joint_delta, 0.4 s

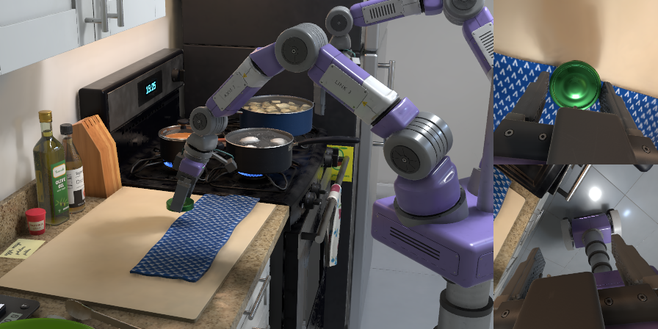R joints -33 39 8 83 -21 74 49, 421 84 273, 0 0 -100, 0 -100 0, 94. L joints 16 40 -25 88 -14 25 26, 489 506 74, 22 25 -94, 75 -67 0, 71. Torso joints 320. Camera -984 1217 731, 81 -49 -33, -52 -85 0

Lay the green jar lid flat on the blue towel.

R500501500499500500500500 L337504412624477437628497
